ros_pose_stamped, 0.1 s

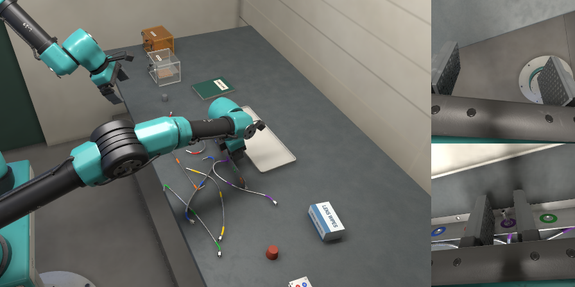R 823 -30 38, 26 2 -97, 9 -100 0, 26. L 499 217 194, 48 0 -88, -36 -91 -20, 94. Camera 429 -876 953, 26 68 -69, 95 -32 4
right_pose: {position: {x: 0.8227, y: -0.0298, z: 0.0382}, orientation: {x: -0.991, y: -0.044, z: -0.130, w: 0.005}}
right_gripper: {position: 0.0259}
left_pose: {position: {x: 0.4994, y: 0.2171, z: 0.1942}, orientation: {x: -0.947, y: 0.205, z: -0.241, w: 0.052}}
left_gripper: {position: 0.0940}

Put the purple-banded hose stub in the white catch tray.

right_pose: {position: {x: 0.8228, y: -0.0310, z: 0.0285}, orientation: {x: -0.990, y: -0.043, z: -0.132, w: 0.005}}
left_pose: {position: {x: 0.4993, y: 0.2172, z: 0.1942}, orientation: {x: -0.947, y: 0.205, z: -0.241, w: 0.052}}
